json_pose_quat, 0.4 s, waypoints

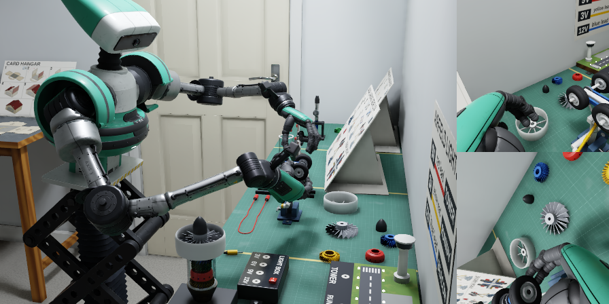R 593 -58 149, 2 100 2, 61 0 -79, 41, tips 15 17 125, 24 73 125, 6 72 125, -10 43 56, -22 42 51. L 563 142 157, 0 -51 -86, -97 22 -13, 56, tips 15 -11 124, 24 -82 125, 6 -82 125, -10 -40 66, -21 -40 59. Base. Camera 782 -1389 617, -26 92 -29, 96 26 -2
{"right": {"position": [0.593, -0.058, 0.149], "rotation": [0.673, -0.666, -0.221, -0.236], "gripper": 0.041, "thumb": [0.015, 0.017, 0.125], "index": [0.024, 0.073, 0.125], "middle": [0.006, 0.072, 0.125], "ring": [-0.010, 0.043, 0.056], "little": [-0.022, 0.042, 0.051]}, "left": {"position": [0.563, 0.142, 0.157], "rotation": [0.162, 0.589, -0.763, 0.210], "gripper": 0.056, "thumb": [0.015, -0.011, 0.124], "index": [0.024, -0.082, 0.125], "middle": [0.006, -0.082, 0.125], "ring": [-0.010, -0.040, 0.066], "little": [-0.021, -0.040, 0.059]}, "base": [0.000, 0.000, 0.000]}

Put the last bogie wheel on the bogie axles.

{"right": {"position": [0.593, -0.056, 0.150], "rotation": [0.675, -0.662, -0.222, -0.238], "gripper": 0.026, "thumb": [0.016, 0.033, 0.122], "index": [0.023, 0.065, 0.124], "middle": [0.006, 0.066, 0.124]}, "left": {"gripper": 0.057, "thumb": [0.014, -0.011, 0.124], "little": [-0.022, -0.040, 0.058]}}
